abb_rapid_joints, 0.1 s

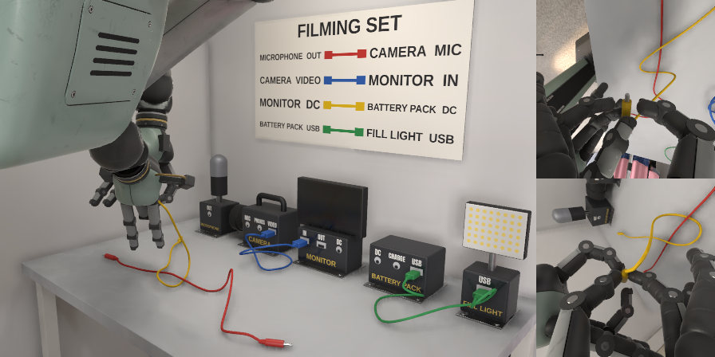R joints 97 -8 -125 105 -68 -57 20, 550 81 174, 81 16 -57, -56 -7 -82, 5, tips 0 -13 145, 23 78 145, 0 10 147, -23 84 143. L joints 99 9 -123 66 -72 35 -66, 565 98 160, -28 -4 -96, 82 -53 -21, 23, tips 0 22 129, 23 -95 135, 0 -19 130, -23 -94 136. Torso joints 861. Base. Camera -280 -318 395, 96 21 -20, 21 -98 0
T_ROB_R: MoveAbsJ [96.9,-8.3,-124.7,105.3,-68.0,-56.8,19.8], vmax, fine, tool0;
T_ROB_R: g_MoveTo 4.8;
T_ROB_R: Set_thumb [0.0,-12.9,144.8];
T_ROB_R: Set_index [23.0,78.1,144.8];
T_ROB_R: Set_middle [0.0,9.6,146.7];
T_ROB_R: Set_ring [-23.0,84.0,143.1];
T_ROB_L: MoveAbsJ [98.8,9.0,-122.7,66.2,-71.7,34.7,-65.9], vmax, fine, tool0;
T_ROB_L: g_MoveTo 23.1;
T_ROB_L: Set_thumb [0.0,21.7,128.6];
T_ROB_L: Set_index [23.0,-95.3,135.1];
T_ROB_L: Set_middle [0.0,-19.2,130.2];
T_ROB_L: Set_ring [-23.0,-94.1,136.4];
Set_torso [861.1];
Set_base [0.0,0.0,0.0];

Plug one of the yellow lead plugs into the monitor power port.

T_ROB_R: g_MoveTo 0.0;
T_ROB_R: Set_thumb [0.0,-0.5,139.2];
T_ROB_R: Set_index [23.0,77.7,144.9];
T_ROB_R: Set_middle [0.0,-9.4,137.8];
T_ROB_R: Set_ring [-23.0,88.7,139.9];
T_ROB_L: Set_thumb [0.0,21.4,128.8];
T_ROB_L: Set_index [23.0,-101.6,130.0];
T_ROB_L: Set_middle [0.0,-19.3,130.5];
T_ROB_L: Set_ring [-23.0,-97.7,132.8];
